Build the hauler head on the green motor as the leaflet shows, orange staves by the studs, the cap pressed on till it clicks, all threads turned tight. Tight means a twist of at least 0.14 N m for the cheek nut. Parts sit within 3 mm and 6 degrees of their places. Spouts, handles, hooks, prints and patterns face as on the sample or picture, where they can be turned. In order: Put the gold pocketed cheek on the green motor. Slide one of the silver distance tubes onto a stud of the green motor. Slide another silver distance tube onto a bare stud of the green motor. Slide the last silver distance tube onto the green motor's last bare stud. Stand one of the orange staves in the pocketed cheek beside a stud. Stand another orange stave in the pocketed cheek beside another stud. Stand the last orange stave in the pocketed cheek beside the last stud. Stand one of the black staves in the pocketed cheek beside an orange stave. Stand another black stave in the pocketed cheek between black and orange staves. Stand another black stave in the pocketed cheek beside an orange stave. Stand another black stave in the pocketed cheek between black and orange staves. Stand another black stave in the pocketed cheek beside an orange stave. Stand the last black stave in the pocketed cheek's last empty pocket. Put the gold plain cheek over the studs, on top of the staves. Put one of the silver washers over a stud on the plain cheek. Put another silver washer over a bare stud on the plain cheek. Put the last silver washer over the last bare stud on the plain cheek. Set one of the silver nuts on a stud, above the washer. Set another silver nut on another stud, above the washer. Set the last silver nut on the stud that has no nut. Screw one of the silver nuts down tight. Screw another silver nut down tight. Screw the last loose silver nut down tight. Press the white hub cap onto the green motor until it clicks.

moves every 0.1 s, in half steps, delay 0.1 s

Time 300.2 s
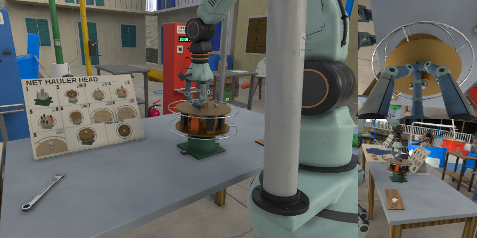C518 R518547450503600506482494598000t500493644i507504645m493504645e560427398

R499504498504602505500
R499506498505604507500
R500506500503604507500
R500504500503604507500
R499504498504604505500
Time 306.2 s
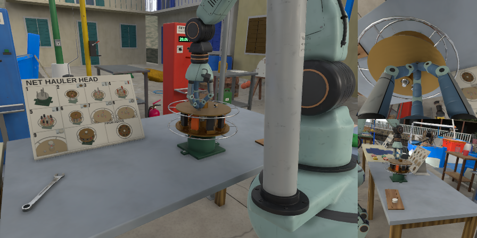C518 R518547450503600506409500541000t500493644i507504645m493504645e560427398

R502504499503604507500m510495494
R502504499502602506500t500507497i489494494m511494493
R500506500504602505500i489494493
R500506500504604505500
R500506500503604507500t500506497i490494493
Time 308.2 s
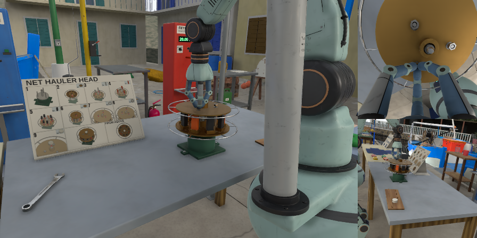C518 R518547450503600506589500455007t500488645i510506645m490506645e560427398

R500496500497426497500i502502501
R500500500496412495500t500499500
R500500500498400494500
R500500500496398495500t500501500
R500500500495396493500
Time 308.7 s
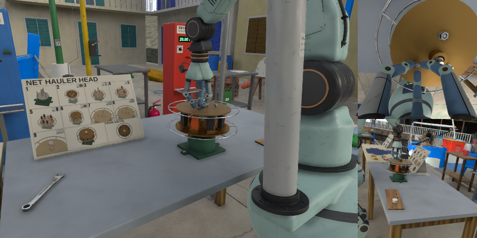C518 R518546449503600507595495532016t500484647i514508647m486508646e560427398

R500500500498398494500
R500500500498396494500
R500500500495396493500
R500500500495398493500
R500500500496398495500
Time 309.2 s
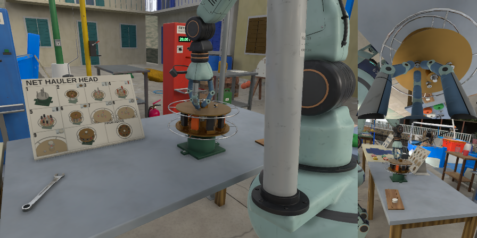C518 R518546449503600506527493596016t500484647i514508647m486508646e560427398

R500500500496396495500
R500500500497396493500
R500500500497398493500
R500500500496398495500
R500500500496396495500
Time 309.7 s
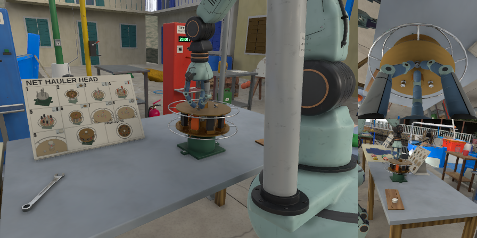C518 R518546449503600506435497576016t500484647i514508647m486508646e560427398

R500500500498398494500
R500502500497398493500
R500502500497398493500
R500500500495396493500
R500498500496398495500
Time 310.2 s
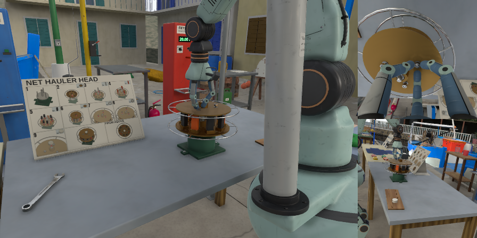C518 R518546450503600506401504488016t500484647i514508647m486508646e560427398

R500500500496396495500
R500500500498398494500
R500500500498398494500
R500502500498406494500
R500504500498416494500t500505500i496497500m504498500
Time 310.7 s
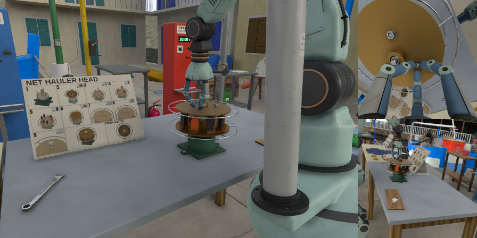C518 R518546449503600506454507411016t500484647i514508647m486508646e560427398

R500508500498436494500
R500508500498456496500
R500506500500478500500t500503499i496497498m504498499
Rt500505497i493496496m506496497
hold
